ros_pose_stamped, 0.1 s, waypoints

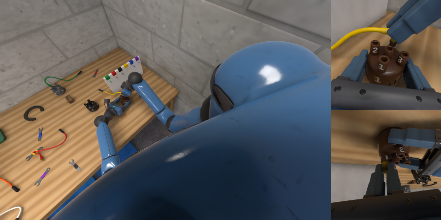R 598 -80 86, 45 33 -83, -58 81 1, 11. L 592 -53 32, 48 -81 -34, -86 -51 0, 70. Base. Camera 80 -37 721, 35 -27 -90, -60 -80 0
right_pose: {position: {x: 0.5979, y: -0.0797, z: 0.0862}, orientation: {x: -0.291, y: 0.910, z: 0.093, w: 0.279}}
right_gripper: {position: 0.0106}
left_pose: {position: {x: 0.5915, y: -0.0530, z: 0.0317}, orientation: {x: 0.711, y: -0.406, z: 0.498, w: 0.286}}
left_gripper: {position: 0.0700}
base: {forward: 0.0000, left: 0.0000, turn_left: 0.000}

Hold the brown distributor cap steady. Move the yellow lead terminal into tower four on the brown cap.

right_pose: {position: {x: 0.5975, y: -0.0802, z: 0.0859}, orientation: {x: -0.291, y: 0.910, z: 0.091, w: 0.280}}
right_gripper: {position: 0.0266}
left_pose: {position: {x: 0.5909, y: -0.0528, z: 0.0304}, orientation: {x: 0.710, y: -0.407, z: 0.500, w: 0.284}}
left_gripper: {position: 0.0906}
base: {forward: -0.0010, left: -0.0003, turn_left: -0.001}
